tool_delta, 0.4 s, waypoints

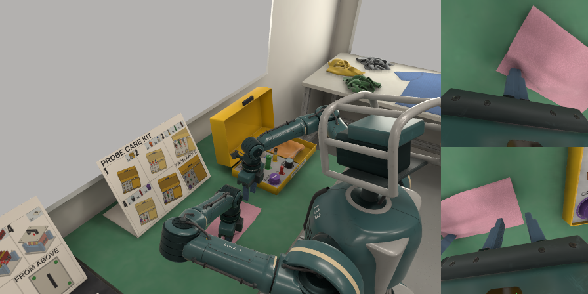R 110 883 1004, 0 100 2, 57 -2 82, 41. L 29 939 818, -1 100 1, 25 -1 97, 0. Base. Camera 1753, 0 56 83, 100 0 0

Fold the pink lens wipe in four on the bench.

R500500500 L499499501500500504500 B500500500
